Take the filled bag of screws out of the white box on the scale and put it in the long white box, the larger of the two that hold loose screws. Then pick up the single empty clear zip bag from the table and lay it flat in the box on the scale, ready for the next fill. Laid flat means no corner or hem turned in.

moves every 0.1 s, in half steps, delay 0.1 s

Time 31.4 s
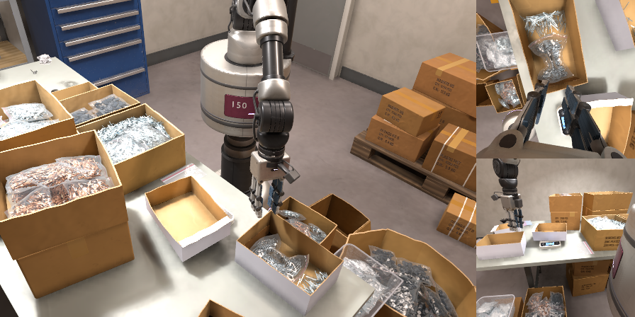C538 R524677428500600491403498476036e520563499

R444494564507572496500
R444496564506572498500
R444494564506570498500
R444494564506572498500
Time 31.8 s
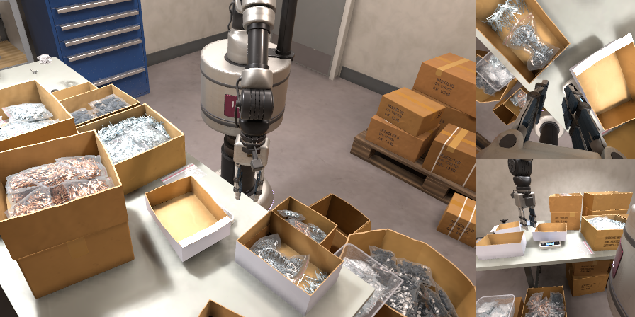C538 R513676441499600495403501526036e514555503

R444494561506570498500
R444496564506572498500
R444494564504570499500
R444494564504572499500
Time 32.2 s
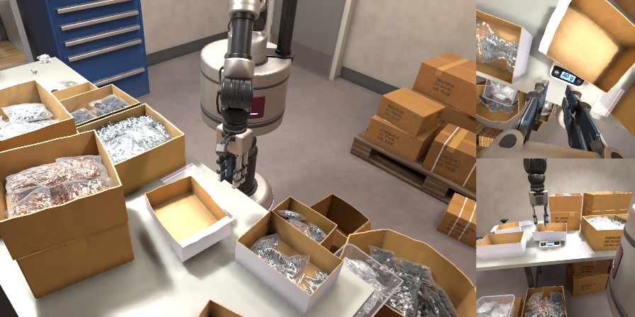C538 R502675454500600498427501569036e508548508

R445494562503570500500
R444494564502572499500
R444494564502572499500
R444494564502570499500
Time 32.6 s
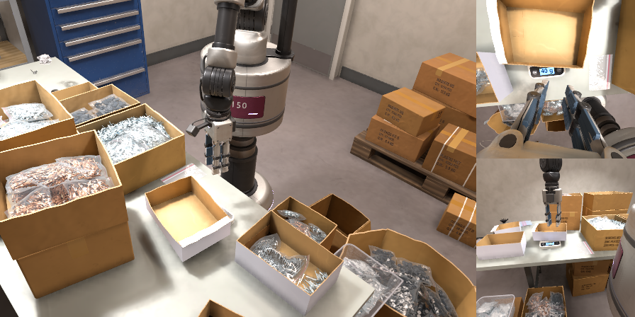C538 R491674467500600500469501595036e501543514

R444494561501570502500
R445494562501570502500
R444494564501572502500
R445494562500570500500
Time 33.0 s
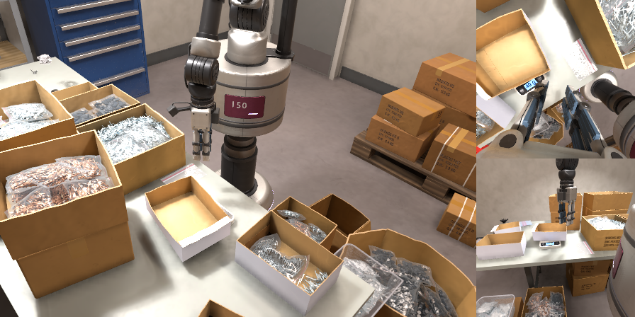C538 R480672479500600500518500598036e494538520

R445498562500570500500
R445508562500570500500
R447526558503566500500
R461558541503548500500
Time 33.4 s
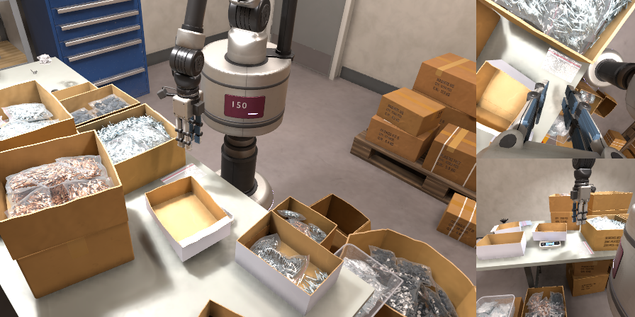C538 R469674491500600499561500579036e486537525

R478586527501530502500
R491600511
R495602504
R500598500500500500500
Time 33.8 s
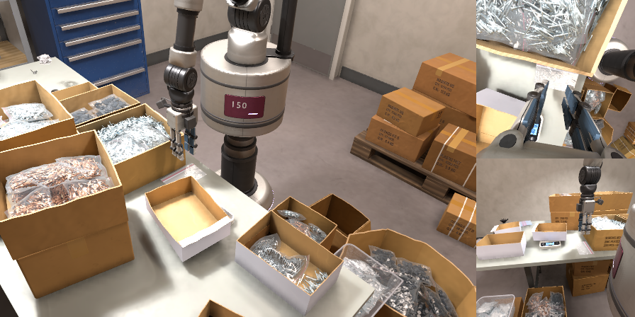C538 R465693495500600500571500570036e478550517

R501590502
R501568502
R500542500
R499520498
